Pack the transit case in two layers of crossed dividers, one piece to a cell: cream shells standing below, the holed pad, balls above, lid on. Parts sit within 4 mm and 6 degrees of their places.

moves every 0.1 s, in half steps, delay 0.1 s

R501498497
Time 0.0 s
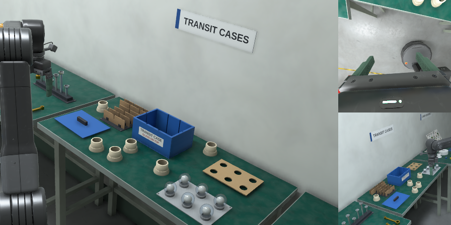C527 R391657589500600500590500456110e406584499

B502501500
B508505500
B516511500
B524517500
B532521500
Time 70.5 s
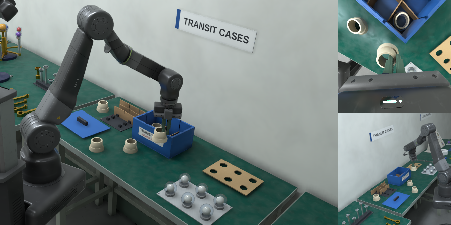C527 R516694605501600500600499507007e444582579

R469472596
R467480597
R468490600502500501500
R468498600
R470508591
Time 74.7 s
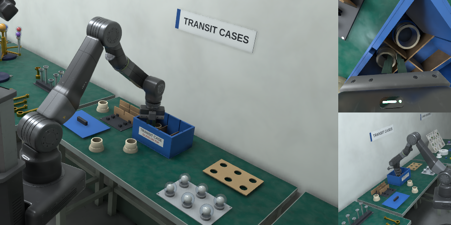C527 R501722649500600498600500507012e449598610

R498412499
R488408493
R471416482
R448440468500500500510
R426474455
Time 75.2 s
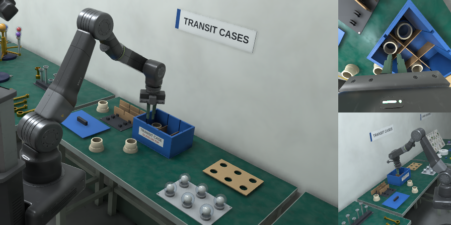C527 R499701647500600499600500507012e441588600

R414502448
R413516445
R415522446
R415526446502500501500
R415530446
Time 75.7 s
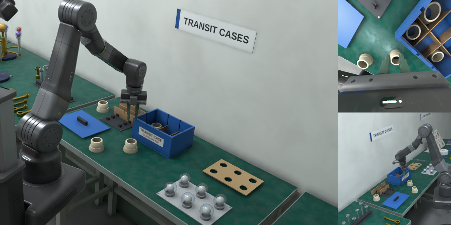C527 R478701634501600499600500507022e427579589

R416532447
R420532450
R427532453
R439528461
R454522471
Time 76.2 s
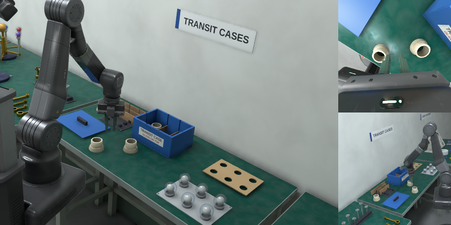C527 R456709621500600499600500507022e419575583

R471514482
hold
hold
hold
hold
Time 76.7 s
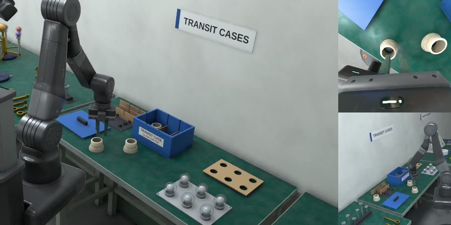C527 R450713617500600499600500507022e417575582

R500516500
R500532500
R500540500
R500538500503500500500
R500532500
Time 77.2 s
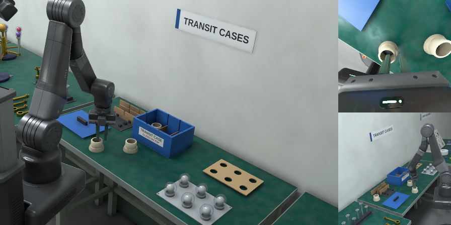C527 R450719617500600499600500507022e419577588

R500522500500500500500
R498512499
hold
hold
R501498498500500500485
hold
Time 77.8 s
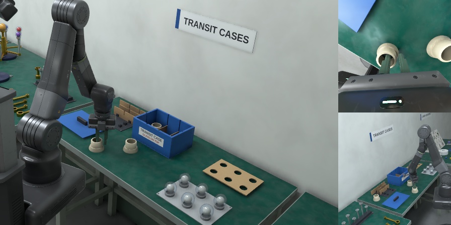C527 R450724617500600500600500507022e422580594

hold
hold
R500494500
R504470501
R513444503501500498497
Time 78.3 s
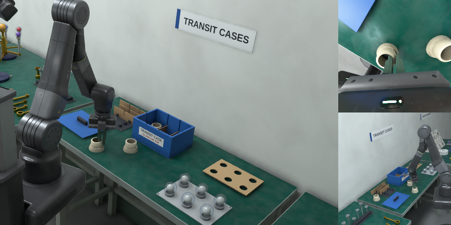C527 R450723617500600500600500507007e422580593

R538428510
R562426519500500500500
R582432526
R591440528
R597448530
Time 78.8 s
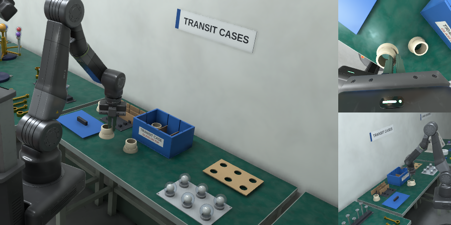C527 R462706621500600500600500507007e420575581

R598454531
R601460531
R601464531
R603468532
R603474532
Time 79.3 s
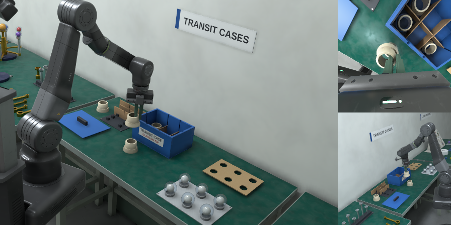C527 R489694629500600500600500507007e431579585

R598484531
R588494528
R563508518
R535518511
R513512503
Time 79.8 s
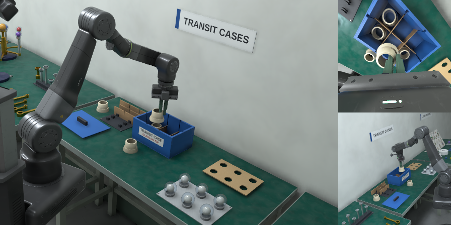C527 R514691637500600500600500507007e445587593

R502502501
hold
hold
hold
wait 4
R496522499
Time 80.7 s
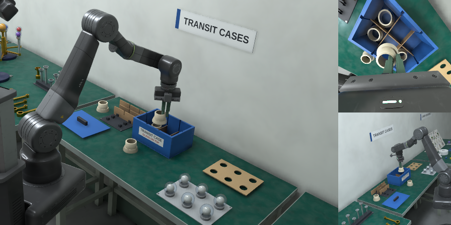C527 R516693637500600500600500507007e447588595

R496546499497500500500
R497560497
R497558497
R495552493
R494542495
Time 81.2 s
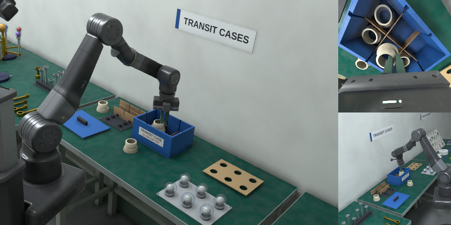C527 R515706637500600499600500507007e451592598

R497540497
R498540499
R498544499
R498542499
R497534500
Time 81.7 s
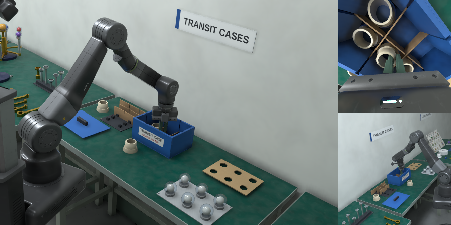C527 R515718637500600499600500507007e455597602

R498522499
R498510499
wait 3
R497498500500500500505
hold
hold
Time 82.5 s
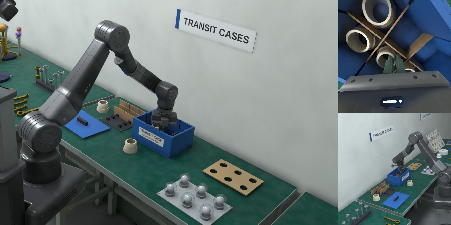C527 R515722637500600499600500507007e457599604

R498498499
hold
hold
R498484499
R498458499
R498428499
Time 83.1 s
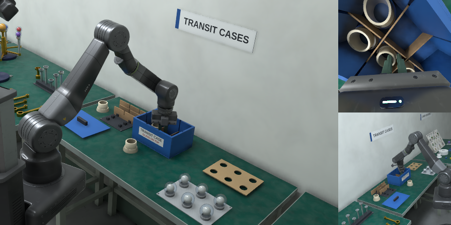C527 R515720637500600499600500507012e457599604

R498408499
R485406509
R464420528
R445444548500500500510
R430472561
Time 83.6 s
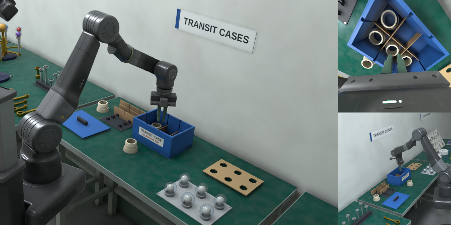C527 R511699641500600499600500507012e448590598

R420492567
R418502570
R419504571
R420508569
R419512568
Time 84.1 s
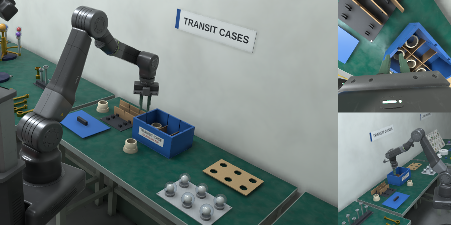C527 R490698659500600499600500507022e437588603

R419514568503500500500
R420514569
R422514568
R422516568
R422518568
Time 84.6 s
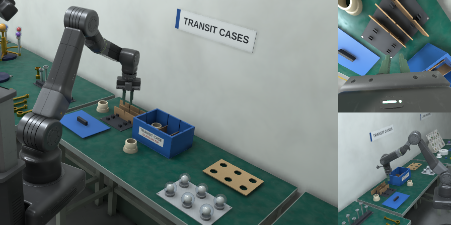C527 R469702678501600499600499507022e427591613

R420518569
R422520568
R422520568
R422520568
R424520565502500501500
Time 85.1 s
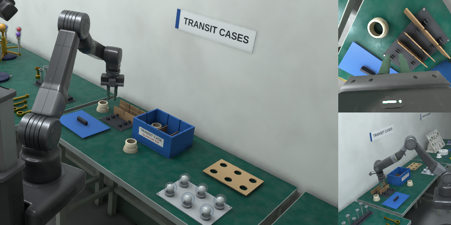C527 R448708697501600499600499507022e418598624

R431520560
R441516550
R456512539
R474506523
hold
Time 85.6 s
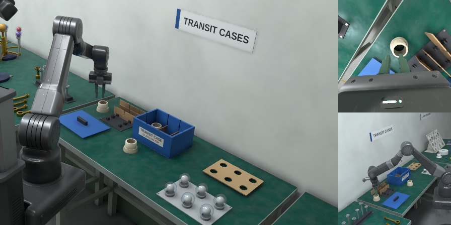C527 R432712711500600500600500507022e410606633

R498498499
hold
hold
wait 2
R505498497
hold
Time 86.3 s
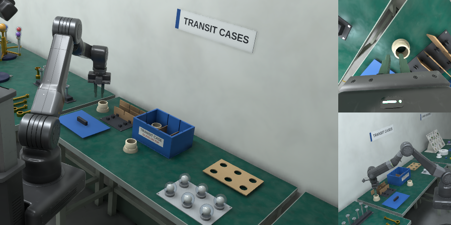C527 R431712711500600500600500507022e410607634

hold
hold
R500516497
R500534497
R500542497
R500538497
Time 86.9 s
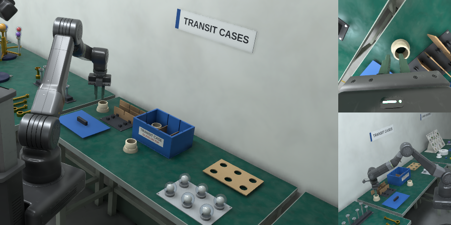C527 R432716711500600500600500507022e410608635

R500530497
R498520499
R501510498
hold
hold
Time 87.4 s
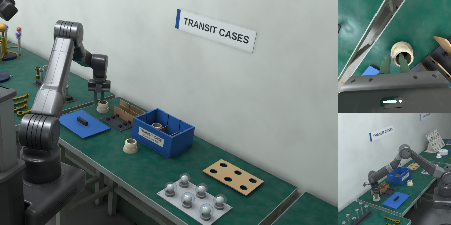C527 R432723711500600500600500507022e410612638

R500498497500500500485
hold
hold
hold
hold
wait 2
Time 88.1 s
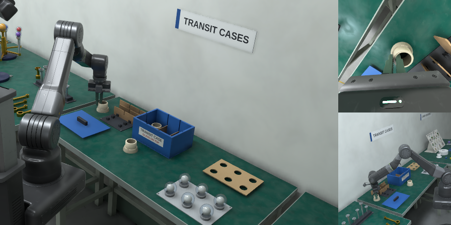C527 R432723711500600500600500507007e410612638

hold
R501494498500500500497
R503468497
R508440494
R524418481
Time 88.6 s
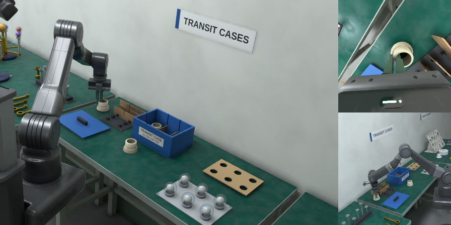C527 R432719711500600500600500507006e410611637

R543414466
R562422452
R574436444
R582450438
R586458436
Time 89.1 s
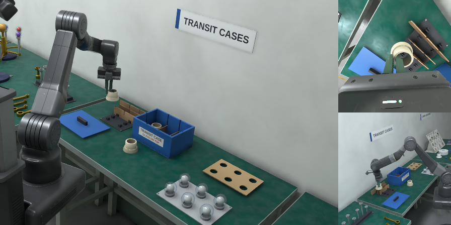C527 R447700700500600500600500507006e416599625

R587466434500500500500
R588472433
R590478431
R591482432
R590486434
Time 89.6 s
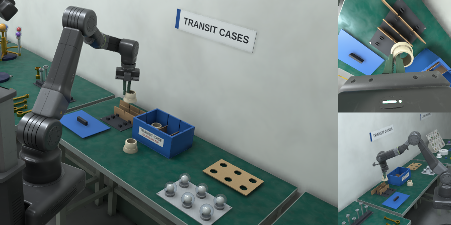C527 R471692683500600500600500507006e426592614

R588488433
R590490431
R591494432
R591498432
R588500433
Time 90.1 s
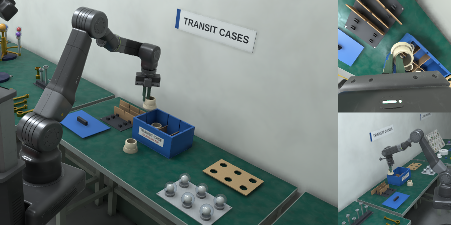C527 R495690665500600500600500507006e436590606

R584502434
R576506441
R559512456
R540512470
R518506484
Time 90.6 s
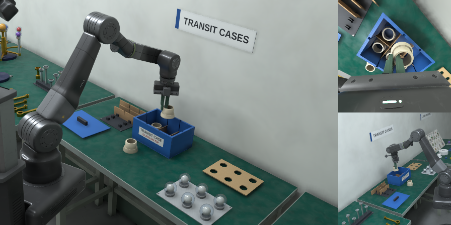C527 R515692650499600500600501507006e448592601

hold
hold
hold
hold
hold
R494500501
